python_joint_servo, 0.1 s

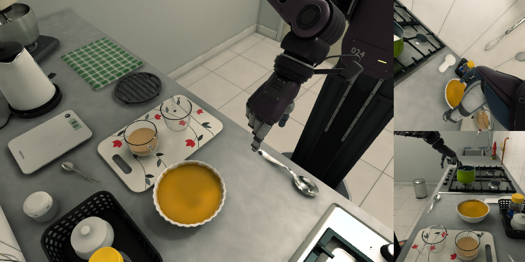R joints 119 24 -110 100 -100 68 -101, 542 -19 1161, -3 1 -100, 100 0 -3, 48, tips 13 -3 104, 12 79 104, 5 37 63, -9 34 56, -18 33 50. Torso joints 732. Camera 842 118 1539, -43 -49 -76, -73 69 -4
arm.servo_j([2.084, 0.423, -1.922, 1.743, -1.741, 1.193, -1.766])
arm.gripper.move(0.048)
arm.move_thumb(0.013, -0.003, 0.104)
arm.move_index(0.012, 0.079, 0.104)
arm.move_middle(0.005, 0.037, 0.063)
arm.move_ring(-0.009, 0.034, 0.056)
arm.move_little(-0.018, 0.033, 0.050)
torso.move(0.732)

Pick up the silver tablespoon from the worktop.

arm.servo_j([2.046, 0.450, -1.909, 1.779, -1.671, 1.191, -1.763])
arm.gripper.move(0.032)
arm.move_thumb(0.013, 0.010, 0.091)
arm.move_index(0.013, 0.068, 0.092)
arm.move_middle(0.005, 0.036, 0.063)
arm.move_little(-0.017, 0.033, 0.050)
